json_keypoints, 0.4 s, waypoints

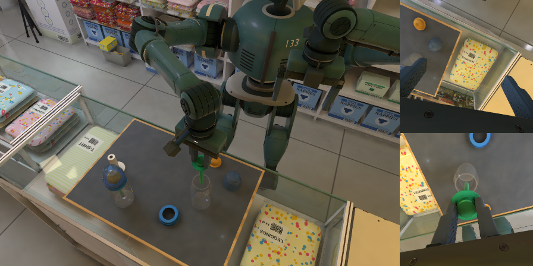R 538 -111 250, 0 1 -100, -26 -97 -1, 26. L 373 96 363, 1 -1 -100, 0 100 -1, 110. Base. Camera 898 -12 817, -61 -17 -77, -27 96 0
{"right": {"points": [538.2, -111.9, 370.5, 543.8, -88.3, 250.7, 531.8, -133.1, 250.3]}, "left": {"points": [371.9, 96.6, 483.3, 372.5, 161.0, 362.9, 372.8, 31.0, 363.6]}, "base": [0.0, 0.0, 0.000]}

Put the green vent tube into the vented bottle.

{"right": {"points": [540.1, -112.5, 301.0, 545.0, -91.5, 181.2, 534.8, -131.0, 180.8]}, "left": {"points": [372.6, 96.1, 483.3, 372.6, 161.0, 363.2, 372.7, 31.0, 363.3]}, "base": [0.3, -0.3, 0.000]}
